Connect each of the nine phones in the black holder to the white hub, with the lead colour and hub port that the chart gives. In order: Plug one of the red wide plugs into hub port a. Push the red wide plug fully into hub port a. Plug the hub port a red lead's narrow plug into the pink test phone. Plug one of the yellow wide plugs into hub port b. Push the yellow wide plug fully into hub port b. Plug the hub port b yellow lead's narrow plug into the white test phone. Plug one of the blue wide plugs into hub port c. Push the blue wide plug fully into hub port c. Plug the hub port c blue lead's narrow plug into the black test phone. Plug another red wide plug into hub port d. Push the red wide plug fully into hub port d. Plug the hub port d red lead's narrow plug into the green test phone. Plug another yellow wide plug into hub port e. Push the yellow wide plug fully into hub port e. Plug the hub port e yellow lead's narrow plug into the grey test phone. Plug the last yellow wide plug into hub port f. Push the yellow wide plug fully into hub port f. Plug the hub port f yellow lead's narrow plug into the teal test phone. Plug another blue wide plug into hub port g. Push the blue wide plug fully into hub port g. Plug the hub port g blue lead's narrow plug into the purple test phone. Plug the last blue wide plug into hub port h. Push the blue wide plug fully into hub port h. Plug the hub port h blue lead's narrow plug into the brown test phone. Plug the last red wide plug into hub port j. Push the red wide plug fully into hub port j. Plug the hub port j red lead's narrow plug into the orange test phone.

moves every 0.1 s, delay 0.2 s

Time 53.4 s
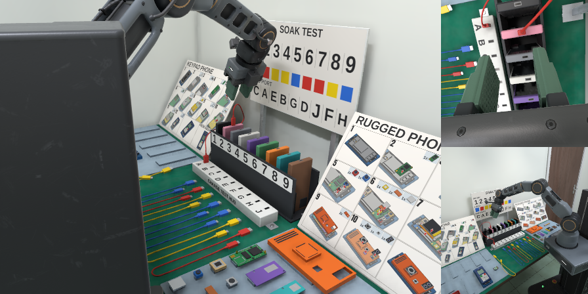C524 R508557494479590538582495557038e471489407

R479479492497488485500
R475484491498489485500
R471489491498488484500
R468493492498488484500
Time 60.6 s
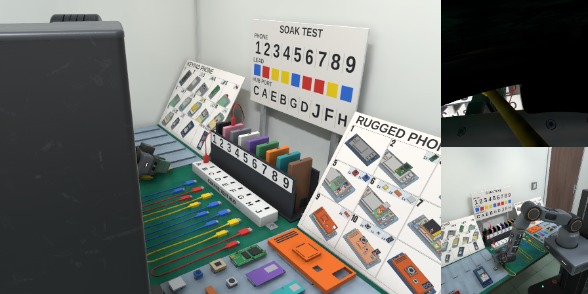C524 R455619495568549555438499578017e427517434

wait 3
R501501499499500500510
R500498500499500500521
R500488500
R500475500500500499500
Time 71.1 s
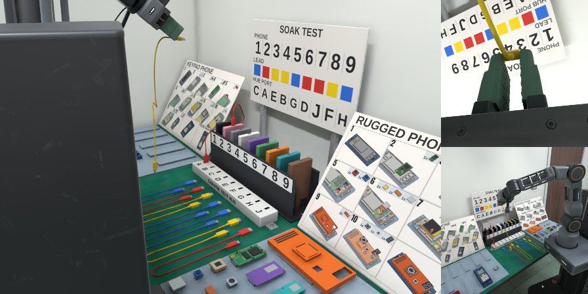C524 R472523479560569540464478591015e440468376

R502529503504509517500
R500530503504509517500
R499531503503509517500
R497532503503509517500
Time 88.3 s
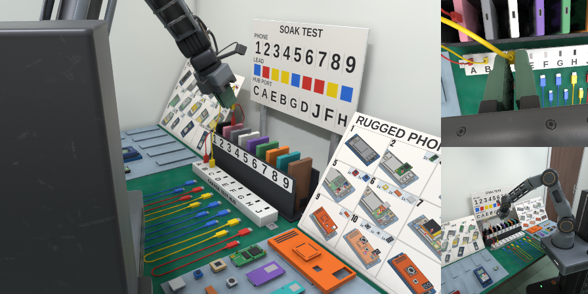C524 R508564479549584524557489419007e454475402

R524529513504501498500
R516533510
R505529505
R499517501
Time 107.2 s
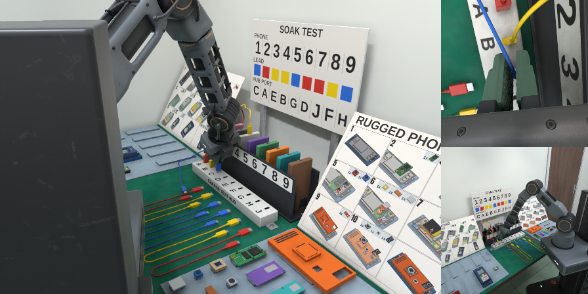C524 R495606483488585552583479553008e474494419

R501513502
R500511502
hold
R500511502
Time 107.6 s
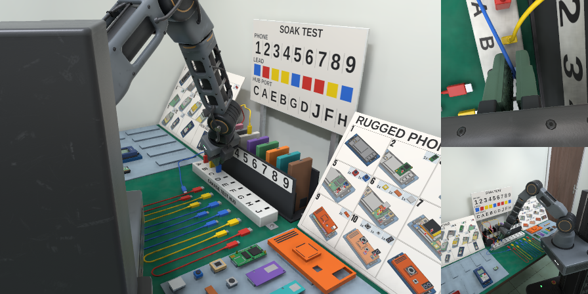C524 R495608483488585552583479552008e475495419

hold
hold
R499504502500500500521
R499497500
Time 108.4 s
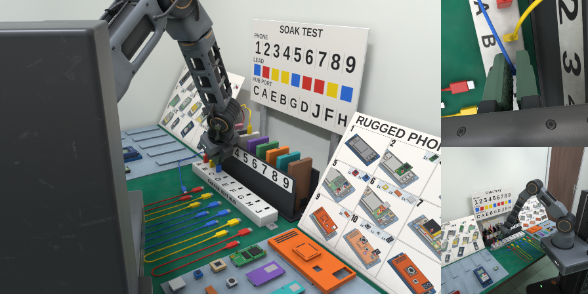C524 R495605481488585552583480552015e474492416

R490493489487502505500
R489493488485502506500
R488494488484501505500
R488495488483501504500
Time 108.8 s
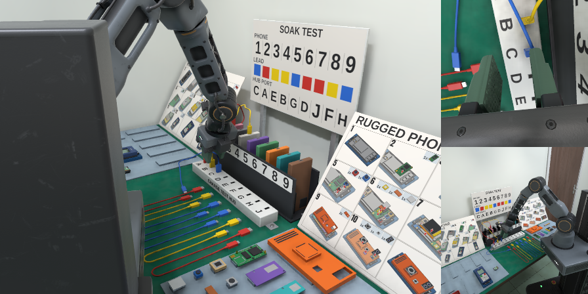C524 R491600475482592534585497553032e470488414

R488496488482500503500
R488497488481500502500
R488499490481499500500
R488499491481499499500
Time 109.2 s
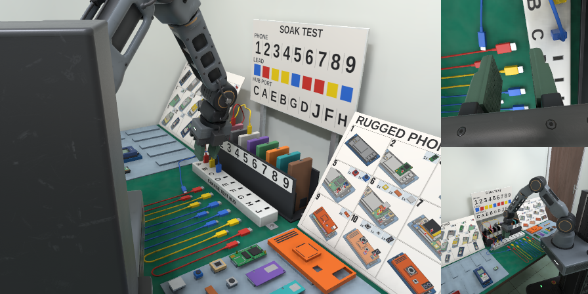C524 R486599470480597513585511552032e467487415

R489500492481498497500
R490502493481498495500
R490503494482498493500
R491503495483498493500
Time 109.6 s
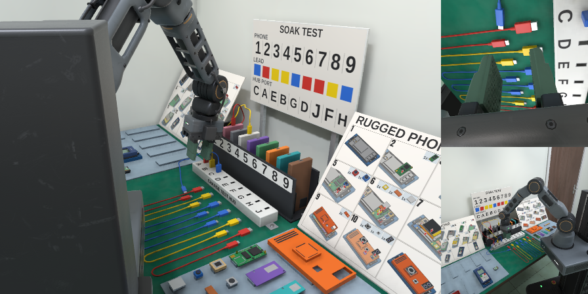C524 R481599466486597482585522549032e464490420

R492503496483499492500
R493503497483499490500
R493504498484499489500
R493504498485499489500
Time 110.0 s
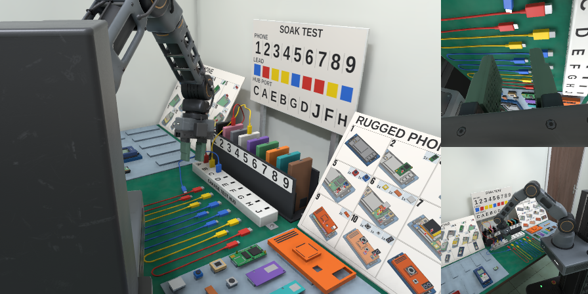C524 R478600465497592461586522545032e460495427

R494505498485500489500
R494506499485500489500
R494506499485500489500
R495506500485500488500
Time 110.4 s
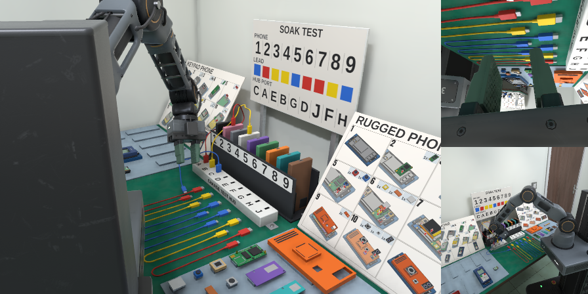C524 R476602464512581442589517542032e456502434

R496507500485501488500
R496508500485501488500
R496508501486501488500
R497507501487502488500
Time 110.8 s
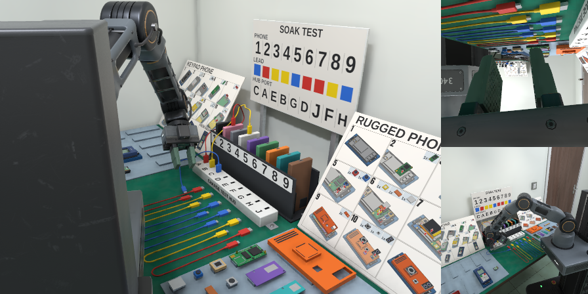C524 R474605464525561425592508538032e452514441

R498506501489502490500
R498505500492501492500
R499503500496500496500
hold
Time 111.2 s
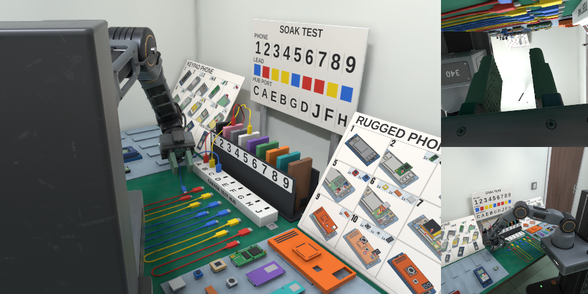C524 R473607465531547417594501535032e450525445

hold
hold
R500517502500501500491
R499532504500502500500
R499531503
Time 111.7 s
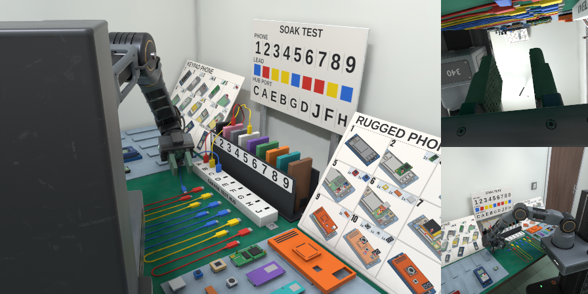C524 R473610465531546417594500535032e450528446

R500519501
R500511500
R500507500
R500503500
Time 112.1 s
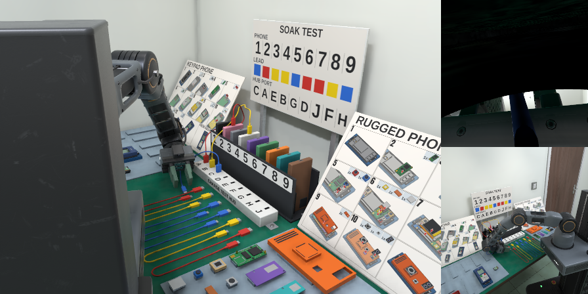C524 R473619466530545416594500534023e450537448

R500503500500500500477
hold
hold
hold
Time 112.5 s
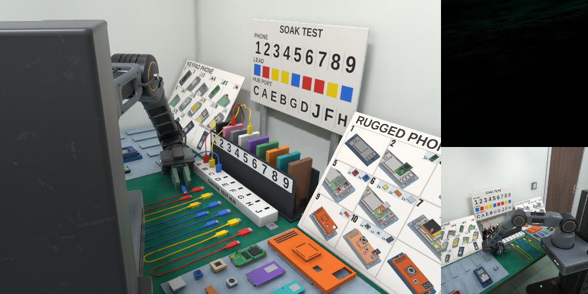C524 R472619466530545416594500533012e450538448

hold
hold
R501481500505500502500
R501459500509499504500
R500445500514498506500
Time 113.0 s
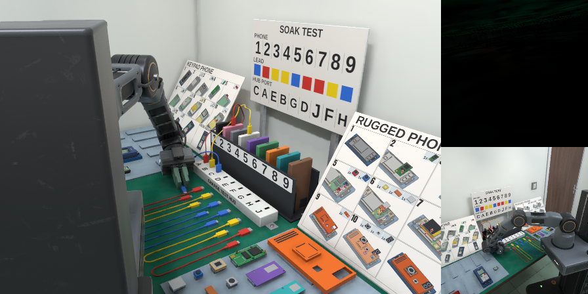C524 R473615466529549418594501534011e450535447

R499447500516498508500
R499447502517498508500
R499447503517498508500
R499447504518498509500
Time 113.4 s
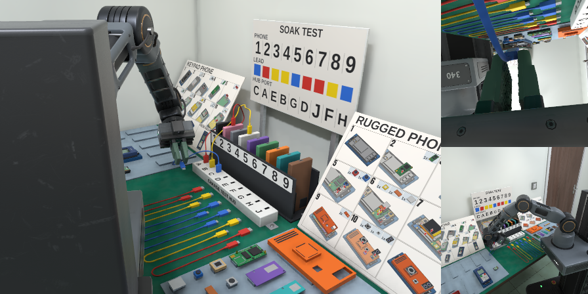C524 R472595466526567430593502537011e450506438

R499449505518498509500
R499450506517498508500
R499451508517498508500
R502455511517497508500
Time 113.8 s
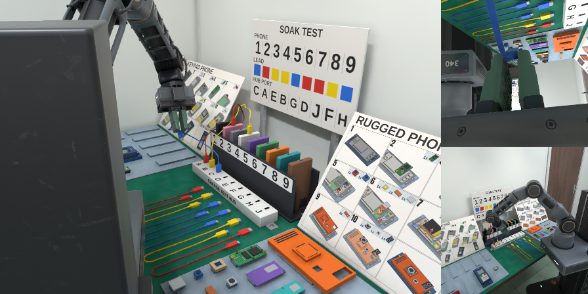C524 R472571469517587454591504541011e450487422

R507461513518497508500
R512468517518498508500
R516472521518498509500
R520478525517498509500
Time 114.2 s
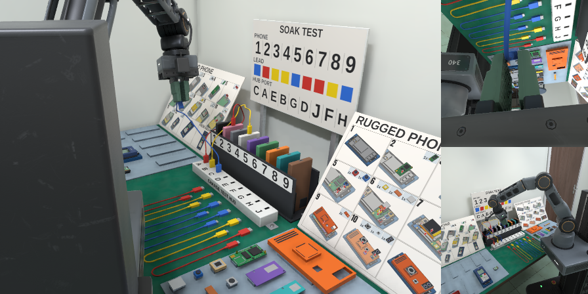C524 R475555475507597478589504546011e450478410

R524484527517498508500
R529491531518498508500
R533496534518497508500
R534501534518497508500
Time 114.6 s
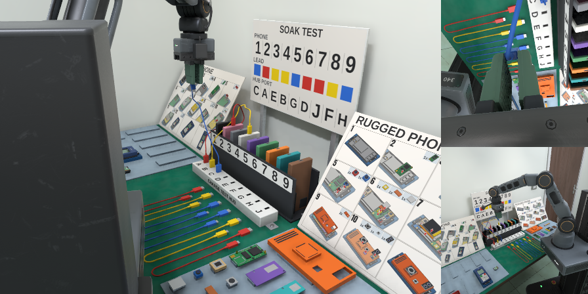C524 R484549485496600500587504549011e456479409

R532504532518498508500
R528508529518498508500
R525512526517498507500
R521525525511499504500
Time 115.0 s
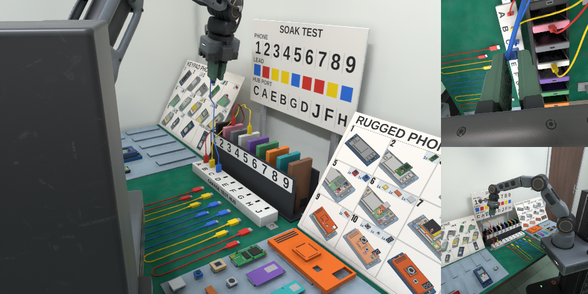C524 R498551500481595527584501553011e465486414

R517537524504500502500
R509549517
R502553508
R498546501
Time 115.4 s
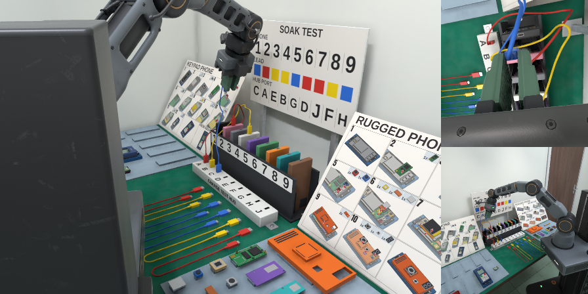C524 R504567509478592533584501554011e472496422

R498534499
R499519500
hold
hold
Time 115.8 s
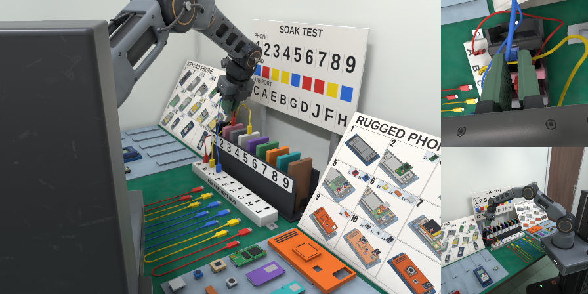C524 R504579509479592533584500554011e474501425

hold
hold
R500504498
R500508498
R500508499
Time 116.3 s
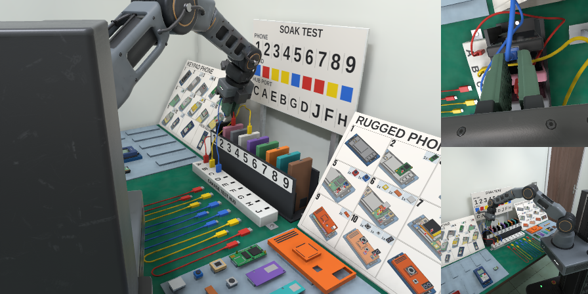C524 R504579509479592533584500554011e474501425

R500507499
R500507499
R499508499
R498507499
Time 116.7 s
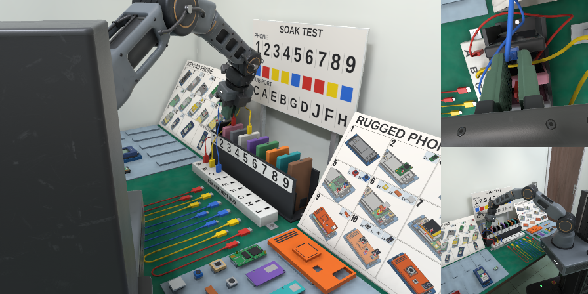C524 R504582508479592533584500554011e474502426

R497509498
R500511499
R502512500
R501514499
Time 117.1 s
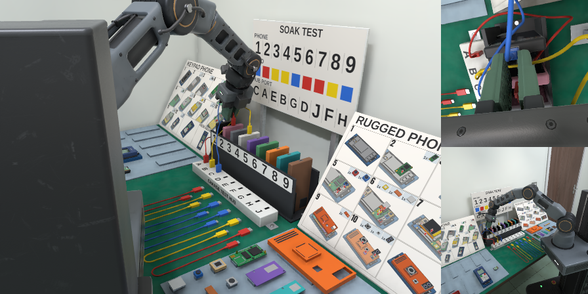C524 R504582508479591535584499554011e474501425

R499515499
hold
hold
R499506499
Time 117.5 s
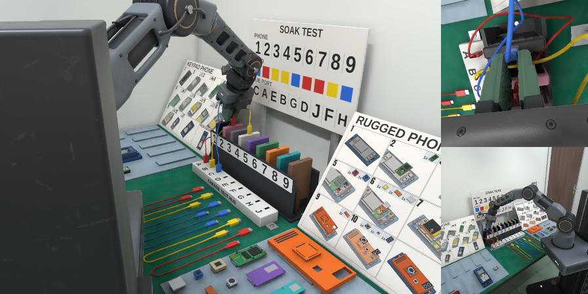C524 R504583508478591535584499554011e475502426

R500498500
R499491500
R499487500
R499490500
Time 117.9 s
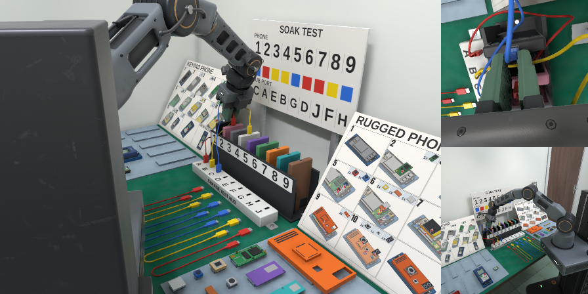C524 R504582508478592533584501554011e474502425

hold
hold
R500499500
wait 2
R500505502
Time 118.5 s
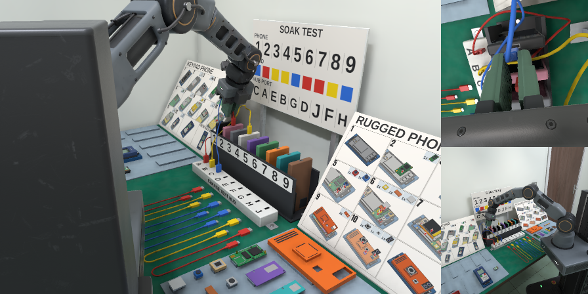C524 R504579508479592533584500554011e474500425

R499509503
R499510503
R500507501
R500506500
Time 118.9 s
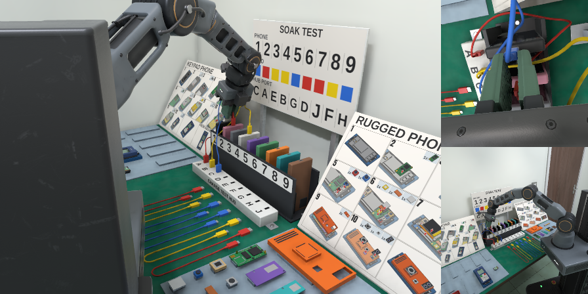C524 R503582509479592533584501554011e474502426

R500507499
R498508498
R498508498
R500510499
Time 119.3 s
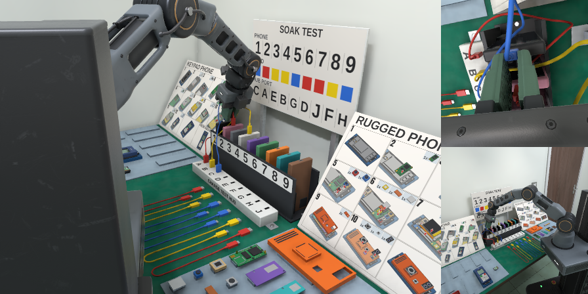C524 R503583509479592534584500554011e474502426

R503510500
R502511500
R500512499
R499510499
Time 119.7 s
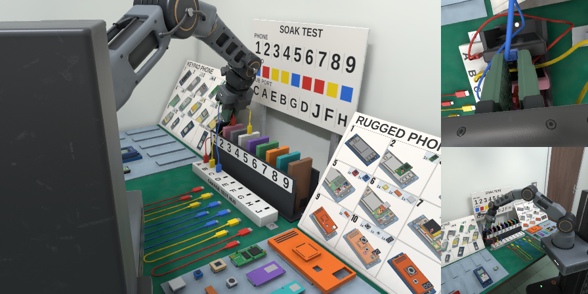C524 R504584509478592534584500554011e475503427

hold
hold
R500506499
R500503499
R500500499
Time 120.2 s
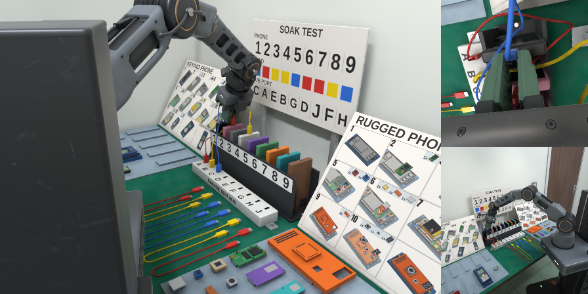C524 R504584509478591534584500554011e475503426

R500497499
hold
hold
R500503499
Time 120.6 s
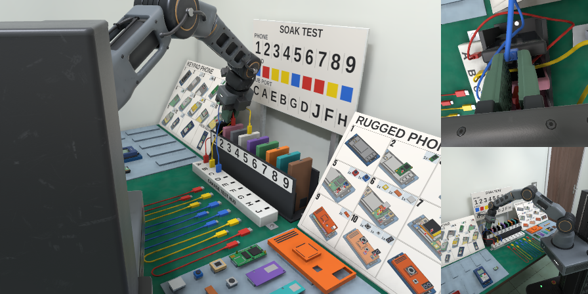C524 R504584509479592533584500554011e474503426

R501508499
R501509499
hold
hold
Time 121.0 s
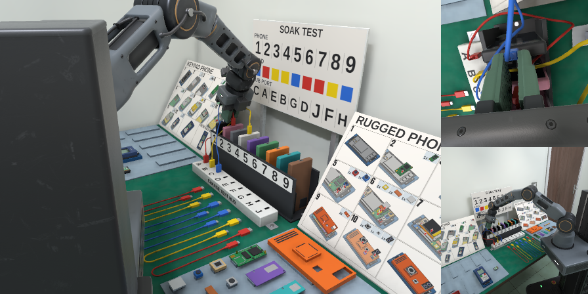C524 R504584509478591534584500554011e475503426

R500506499
R500503499498500499510
R500502499498500499509
hold
hold
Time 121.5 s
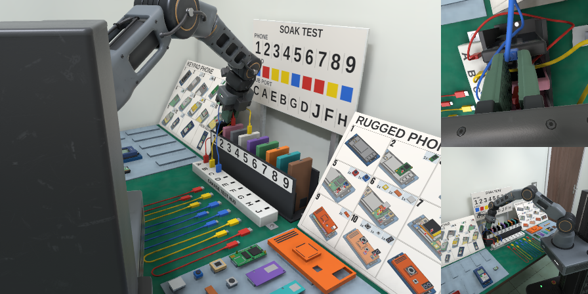C524 R504584509478592534584500554011e475503426

hold
R500500500
R500498500
R502489498
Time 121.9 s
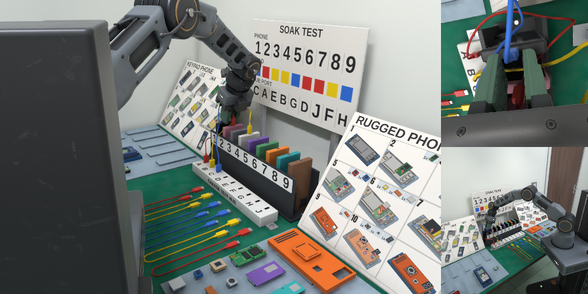C524 R504585509479592533584500554020e475503426

R503477495500500500518
R503470494
R502468493
R500461490
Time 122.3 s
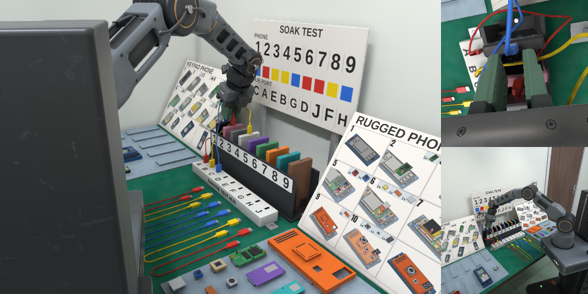C524 R505578507479592533584500554020e474499424

R498452486500499499500
R496455484499497494500
R495464485497494489500
R493473486495492485500
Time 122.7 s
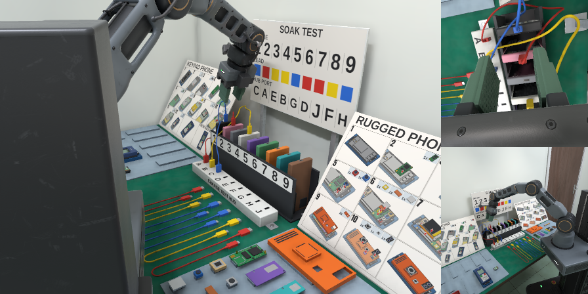C524 R505561503480592533584499555038e470490417

R492476485495491483500
R490480484495491483500
R487483483495491483500
R485487482494491483500
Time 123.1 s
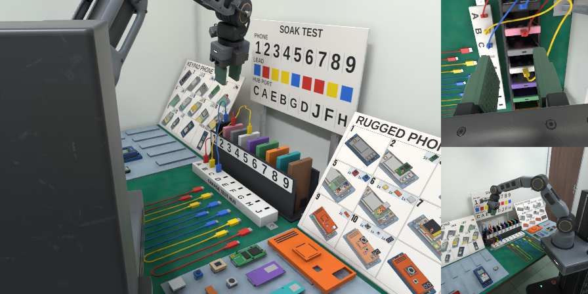C524 R502549496498596526575484564038e462481410

R483489480494491483500
R481492479494491483500
R479496478494490483500
R479499479494490484500
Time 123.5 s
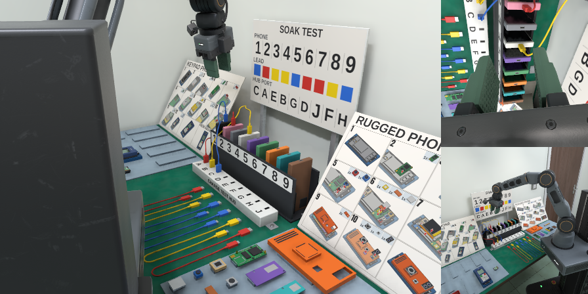C524 R495544488519596520560472575038e453474401

R480502479494490484500
R481506480494491484500
R483510481494490484500
R485514483494490484500
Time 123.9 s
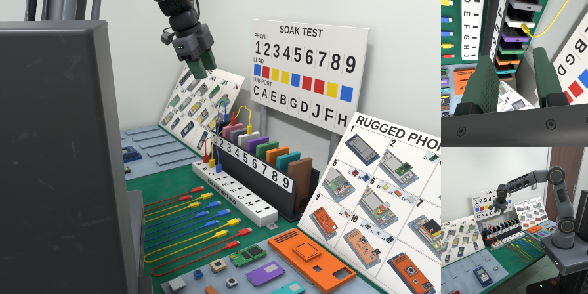C524 R487544479539590517541466585038e446470393

R488517484493490484500
R490522486493489485500
R493527487493489485500
R496533489494488485500
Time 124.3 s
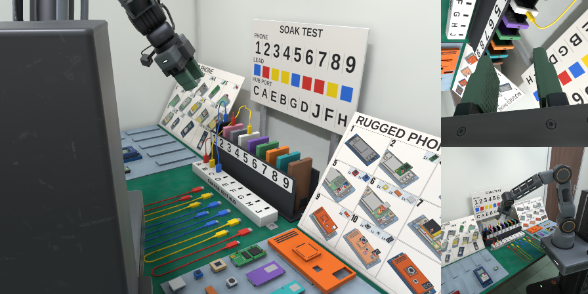C524 R481550472557580517520467592038e442469390

R499538491494488486500
R502544493493488486500
R505548495493487486500
R506549496494486487500
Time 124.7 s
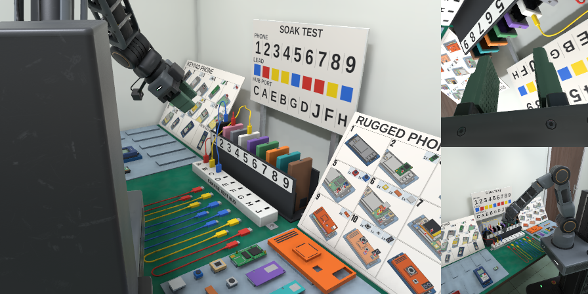C524 R480567467571567522494475597038e441472398

R505548496495486487500
R505546497495486487500
R505544500495485488500
R505540501495484488500
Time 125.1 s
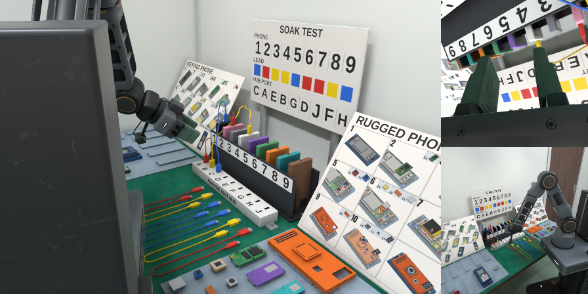C524 R482588465578554532471486595038e442482417

R504536501496484489500
R502528502498487491500
R501520502499491493500
R501510501499495496500
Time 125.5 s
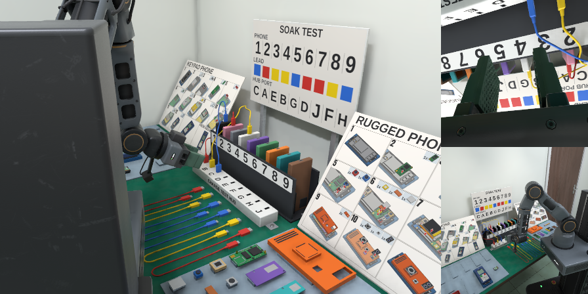C524 R484602466577546544452497587038e445496431

hold
hold
hold
R497520499498499504488
